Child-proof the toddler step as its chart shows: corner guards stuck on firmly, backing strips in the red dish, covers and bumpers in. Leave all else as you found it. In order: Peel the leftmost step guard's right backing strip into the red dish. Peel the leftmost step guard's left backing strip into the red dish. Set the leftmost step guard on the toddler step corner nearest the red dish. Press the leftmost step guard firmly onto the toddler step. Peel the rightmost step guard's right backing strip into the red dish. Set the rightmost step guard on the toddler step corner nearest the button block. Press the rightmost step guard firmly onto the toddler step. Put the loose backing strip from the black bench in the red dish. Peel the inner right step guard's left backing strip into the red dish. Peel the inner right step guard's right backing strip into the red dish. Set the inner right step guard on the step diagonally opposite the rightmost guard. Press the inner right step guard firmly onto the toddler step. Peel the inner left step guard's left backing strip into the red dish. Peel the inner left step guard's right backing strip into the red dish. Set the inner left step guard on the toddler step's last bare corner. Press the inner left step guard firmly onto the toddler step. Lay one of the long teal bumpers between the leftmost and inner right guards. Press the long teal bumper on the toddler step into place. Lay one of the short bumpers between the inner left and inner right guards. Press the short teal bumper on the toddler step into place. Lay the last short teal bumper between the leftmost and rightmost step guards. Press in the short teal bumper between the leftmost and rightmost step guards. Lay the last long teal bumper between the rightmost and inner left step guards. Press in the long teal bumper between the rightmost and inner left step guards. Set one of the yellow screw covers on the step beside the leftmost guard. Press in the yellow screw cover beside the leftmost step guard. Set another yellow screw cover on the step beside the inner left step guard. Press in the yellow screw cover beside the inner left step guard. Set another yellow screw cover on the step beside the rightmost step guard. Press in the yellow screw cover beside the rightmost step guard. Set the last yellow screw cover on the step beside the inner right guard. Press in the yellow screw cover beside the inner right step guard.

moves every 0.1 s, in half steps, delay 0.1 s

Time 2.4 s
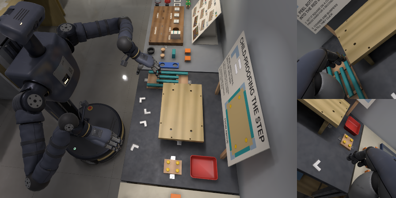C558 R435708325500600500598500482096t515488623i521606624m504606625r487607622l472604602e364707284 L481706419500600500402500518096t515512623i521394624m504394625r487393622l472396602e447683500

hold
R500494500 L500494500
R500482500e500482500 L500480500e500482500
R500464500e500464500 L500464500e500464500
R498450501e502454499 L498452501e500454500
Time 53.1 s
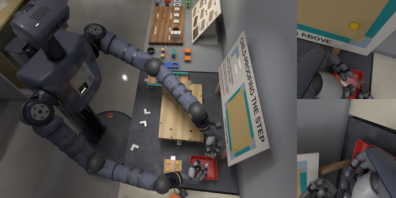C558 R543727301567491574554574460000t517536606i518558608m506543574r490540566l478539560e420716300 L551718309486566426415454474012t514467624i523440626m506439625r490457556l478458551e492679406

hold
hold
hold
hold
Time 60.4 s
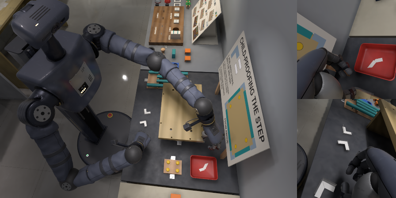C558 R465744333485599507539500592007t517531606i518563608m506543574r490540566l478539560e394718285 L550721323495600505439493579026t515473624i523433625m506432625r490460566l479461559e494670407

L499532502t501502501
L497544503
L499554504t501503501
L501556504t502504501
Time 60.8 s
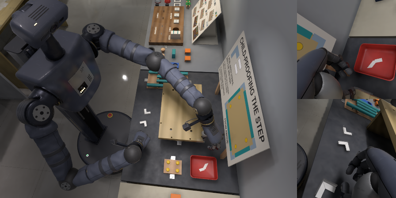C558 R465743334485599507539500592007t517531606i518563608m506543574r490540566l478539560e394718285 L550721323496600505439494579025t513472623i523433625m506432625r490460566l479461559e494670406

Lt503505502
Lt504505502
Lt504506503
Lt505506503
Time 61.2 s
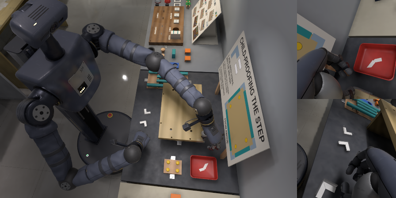C558 R465743334485599507539500592007t517531606i518563608m506543574r490540566l478539560e394718285 L549722323496600505439493579025t513472623i523433625m506432625r490460566l479461559e494670406

L501558504
L501562504t505507503
Lt506508503
hold
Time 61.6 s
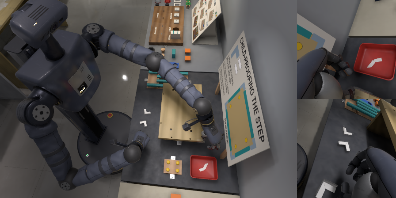C558 R464743334485599507539500592007t517531606i518563608m506543574r490540566l478539560e394718285 L549721324496600505439493579024t513471623i523433625m506432625r490460566l479461559e494670406

L503564503t507509503
Lt507510503
Lt508510503
hold
Rt501497505i499504506 Lt508511503
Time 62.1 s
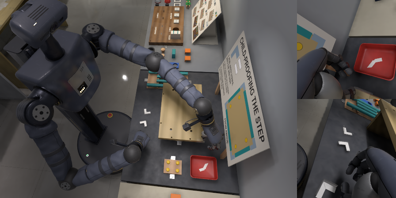C558 R464743334485599507539500592007t517531606i518563608m506543574r490540566l478539560e394718285 L550721323496600505439493579025t514472624i523433625m506432625r490460566l479461559e494670405

Rt500486514i497517515 Lt508511503
Rt501474518i497533516 Lt508512503
Rt500464512i499536508
Rt499470503 Lt509512502
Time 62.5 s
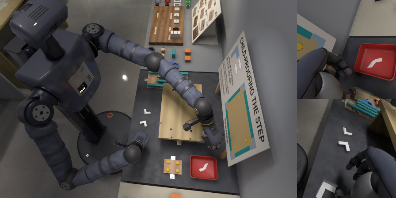C558 R464743334485599507539500592039t518512623i514588625m506543574r490540566l478539560e394718285 L550721323496600505439493579025t514472624i523433625m506432625r490460566l479461559e494670405

Rt497482499i501511499 Lt509513502
hold
Ri500501500 Lt509513502
Rt499501501i499498501
Rt500514502i500485502 Lt510514502
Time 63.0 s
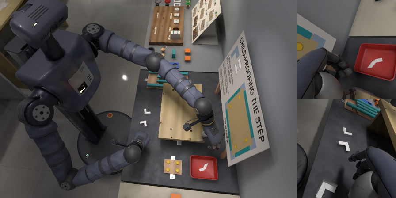C558 R465743334485599507539500592071t515488623i516606624m506543574r490540566l478539560e394718285 L550721323496600505439493579026t514473624i523433625m506432625r490460566l479461559e494670405

Rt500517502i500483502
Rt500513501i500488501
Ri500490500 Lt510514502
Ri500490499
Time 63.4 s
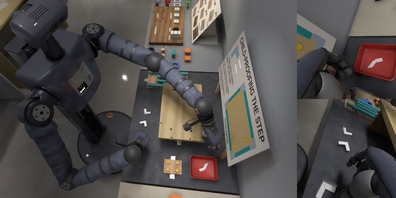C558 R465743334485599507539500592049t515503626i515590626m506543574r490540566l478539560e394718285 L550721323496600505439493579026t515473624i523433625m506432625r490460566l479461559e494670405

Rt500500498 L497564505t510515502
Rt500506499i500489500
Rt500509499i500488500
Rt500510499i500488500
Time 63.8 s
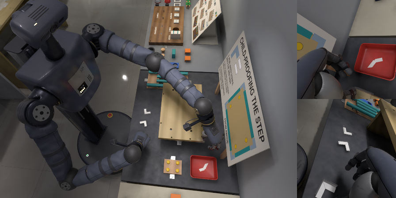C558 R465743334485599507539500592041t515506625i515579625m506543574r490540566l478539560e394718285 L550721323496600505439493579026t515473624i523433625m506432625r490460566l479461559e494670405

Rt500511500i500489500
Rt500511500i500495500
Rt500510500i500495500 Lt510515503
Rt500510500
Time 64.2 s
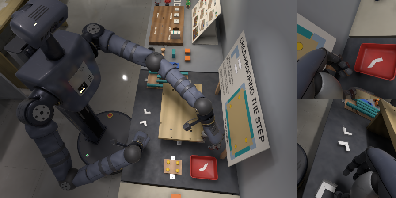C558 R465743334485599507539500592019t515520624i515565625m506543574r490540566l478539560e394718285 L550721323496600505439493579026t515473624i523433625m506432625r490460566l479461559e494670405

Rt500499500
Rt500504499i501493498m500500499r500500499l501500499
Rt500503500i499500500m500500501r500501500l501500500
Rm500500501r500501500 Lt510516502
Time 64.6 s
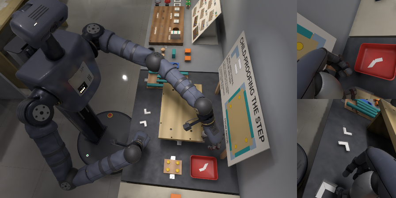C558 R465743334485599507539500592013t515524624i516562625m506543574r490540566l479539559e394718285 L550721324496600505439493579026t515473624i523433625m506432625r490460566l479461559e494670405

Rt500503501i499503501m500500501r500500501
Rt500501500i500499500
Rt500506498i501494498m500500498r500500499l500500499
Rt500502500i500501500m500500499r500500499l499500500
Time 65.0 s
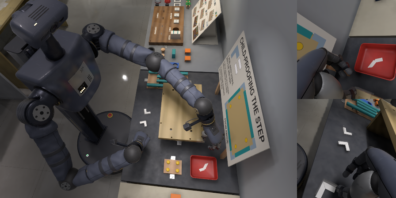C558 R465743334485599507539500592009t515529624i515562625m506543575r490540566l479539560e394718285 L550721324496600505439493579026t515473624i523433625m506432625r490460566l479461559e494670405

hold
Ri499504501m500500501r500500501l500500501
hold
hold
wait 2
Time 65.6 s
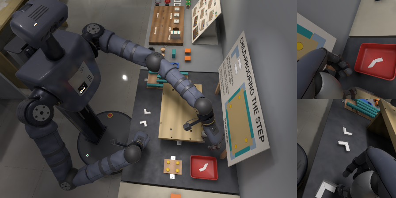C558 R465743334485599507539500592007t515531625i515563625m506543574r490540566l479539560e394718285 L550721324496600505439493579026t515473624i523433625m506432625r490460566l479461559e494670405

R509506495
R511508495
R511508495
hold
hold
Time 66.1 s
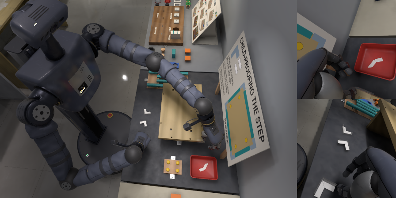C558 R465744333485599507539500592007t515531625i515563625m506543574r490540566l479539560e395718286 L550721324496600505439493579026t515473624i523433625m506432625r490460566l479461559e494670405

R504508499
R498524501501500502500
R490542503 Lt509516503
R494548502501500502500
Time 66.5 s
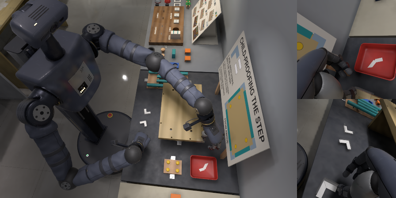C558 R464747334485599507539500592007t515531625i515563625m506543574r490540566l479539560e394719286 L550721324496600505439493579026t515473624i523433625m506432625r490460566l479461559e494670405

R499540498
R505524496501500502500
Lt508516503
hold
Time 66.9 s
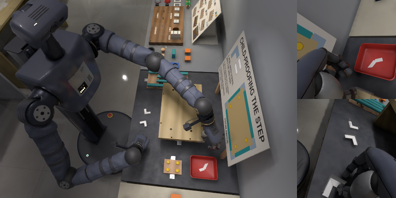C558 R463753334484598507538500592007t515531625i515563625m506543574r490540566l479539560e391720287 L550721324496600505439493579026t515473624i523433625m506432625r490460566l479461559e494670405

Rt500505500i501496500
R506504498t500506500
Rt500506500i501495500 Lt508516502
Rt499505500i500495500
Rt500505500i500496500 Lt507516502
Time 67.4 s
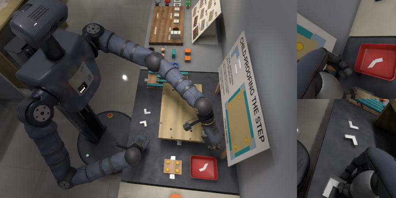C558 R463753334484598507538500592000t515536625i516559625m506543574r490540566l479539560e391720287 L550721323496600505439493579026t515473624i523433625m506432625r490460566l479461559e494670405

Rt500505500i500495500
Rt500505500i501495500 Lt507516502
Rt500504499i500497499r500500499l500500499
Rt500508497i501493497m500500497r500500497l500500497 Lt507516502
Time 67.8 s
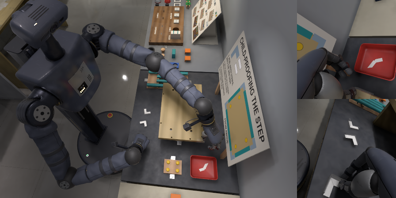C558 R463753334484598507538500592000t515540625i516555626m506543574r490540566l479539560e391720287 L550721323496600505439493579026t515473624i523433625m506432625r490460566l479461559e494670405

Rl501500497
Rt501509497i502491497m500500497r500500497
R505500496m500500497r500500497l501501498 L497560505t503508502i500501500m500501500
R507482496501500502500m500500497r500500497l500500498 L499540502t502498500i500503499m500503499r500500499
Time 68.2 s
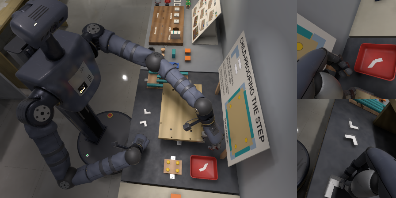C558 R463753334484598507538500592000t515541625i516555626m506543572r490540563l479539557e391720287 L550721323496600505439493579026t515473624i523433625m506432625r490460566l479461559e494670405

R511460495504504505500 L502514501t502487497i499508498m500508497r500500497l500500498
R528438489519516519500m500500497r500500497l500500498 L504480501496500501500t504478493i499512496m500512495l501500497
R543426483532530536500 L499446502492500507500i499510497r500500497e514476525
R550430480542540548500m500500497r500501498l500501498 L482424516475502529500t499511503i501493502m500493503r500500502l500500502e522480550
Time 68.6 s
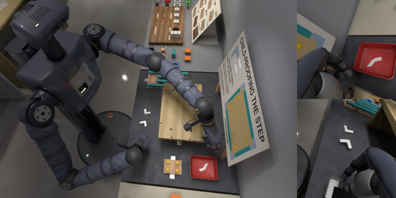C558 R467743333475595517546496589000t515541625i517555626m506544568r490540560l479540554e397718286 L550719324493600505439492579000t516458620i522443622m506442621r490460563l479461557e495668408

R550440478547546552500 L462428535457502551500r500500502l500500502
R552452478548546554500 L453444544446496563500
R552462478547546552500m500501499r499501499l500501499 L449460545443490566500m500497501r500500501l500500501
R550466478547546552500 L441474541442482564500r500500501
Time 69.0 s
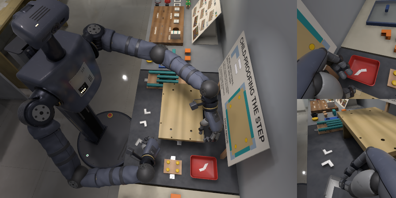C558 R475731330457573553571492570000t515541625i517555626m506544566r490541559l479540553e404717288 L542706328465591480441495580023t515471624i523434625m506434625r490460565l479461559e499671421

R545468478547546552500 L432482538443472559500
R544470480547546552500 L421490530448462556500e459598619
R543474483547546552500 L419498521453456552500e450586610
R543474483548546554500 L424506498466464538500e455562572
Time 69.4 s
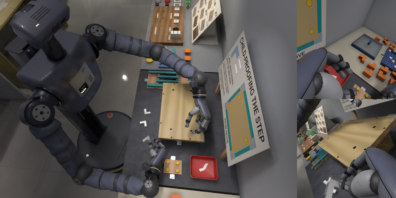C558 R486722327460531586591504541000t515541625i517555626m506545565r490542558l478541552e407718291 L528700334442555440427498569026t515474624i524433625m506433625r490460566l478461560e494691445

R541474483548548554500 L438512481478476524500
R541476483547548552500 L464508480491488511500
R539478484547546552500 L487506491497496505500
R540476488547546552500t502509497r500501499
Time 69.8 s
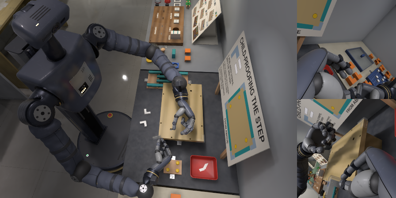C558 R496714324489487599594532514000t515541625i517555626m506545565r490542558l478541552e401722295 L515700331447532421416493554026t515474624i524433625m506433625r490460566l478461560e488700455

R537476493545544551500
R529478493538536543500
R519486494528526531500
R511494496515514516500
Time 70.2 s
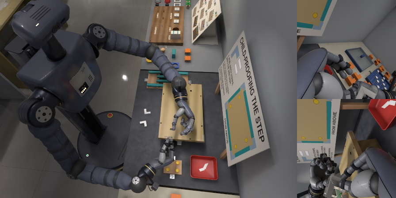C558 R505708321528460587580560502000t515541625i517555626m506545565r490542557l478541552e394726298 L515700331447531421416493554026t515474624i524433625m506433625r490460566l478461560e488700455

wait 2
R500500500500500500500
hold
L498500499499500498500
L490498488500500492500
